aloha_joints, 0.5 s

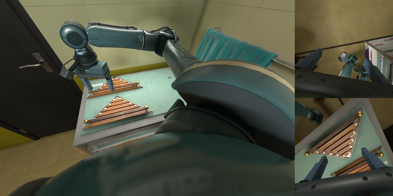R joints 90 44 -79 106 93 -101 118, 441 -182 206, 0 0 -100, 83 55 0, 90. L joints 98 97 -78 121 -81 107 -123, 302 435 237, 1 0 -100, 52 -85 0, 110. Torso joints 265. Base. Head -51 48. Camera 79 -61 503, 42 -52 -75, -78 -63 0
[1.705, 1.687, -1.365, 2.106, -1.414, 1.861, -2.155, 1.00, 1.570, 0.776, -1.373, 1.855, 1.621, -1.762, 2.067, 0.82, 0.265, 0.000, 0.000, 0.000, -0.891, 0.842]

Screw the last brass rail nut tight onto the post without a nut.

done
